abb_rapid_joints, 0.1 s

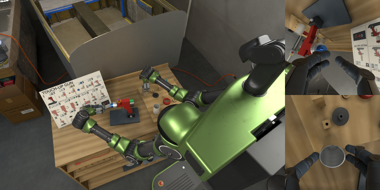R joints -21 33 68 -27 -71 -136, 689 -36 985, 0 0 -100, -94 35 0, 56, tips 0 -37 145, 12 36 146, -12 36 146. L joints 32 21 88 44 -75 -155, 633 344 1075, 27 -80 -54, 86 45 -25, 11, tips 0 15 146, 12 -13 146, -12 -13 147. Torso joints 736. Base. Camera -84 457 2066, 52 -32 -79, -53 -85 -1
T_ROB_R: MoveAbsJ [-21.1,32.8,67.9,-26.7,-70.6,-136.2], vmax, fine, tool0;
T_ROB_R: g_MoveTo 55.9;
T_ROB_R: Set_thumb [0.0,-37.2,145.0];
T_ROB_R: Set_index [11.5,35.6,146.0];
T_ROB_R: Set_middle [-11.5,36.0,146.2];
T_ROB_L: MoveAbsJ [32.0,21.0,87.6,44.0,-74.6,-154.7], vmax, fine, tool0;
T_ROB_L: g_MoveTo 10.8;
T_ROB_L: Set_thumb [0.0,14.6,145.6];
T_ROB_L: Set_index [11.5,-13.3,146.4];
T_ROB_L: Set_middle [-11.5,-13.4,146.8];
Set_torso [736.0];
Set_base [0.0,0.0,0.0];

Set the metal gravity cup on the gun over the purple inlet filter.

T_ROB_R: g_MoveTo 50.2;
T_ROB_R: Set_thumb [0.0,-32.2,145.0];
T_ROB_R: Set_index [11.5,30.6,146.0];
T_ROB_R: Set_middle [-11.5,31.0,146.2];
T_ROB_L: g_MoveTo 11.2;
T_ROB_L: Set_thumb [0.0,14.6,145.5];
T_ROB_L: Set_index [11.5,-13.9,146.4];
T_ROB_L: Set_middle [-11.5,-13.3,146.9];
Set_base [0.0,0.1,0.0];
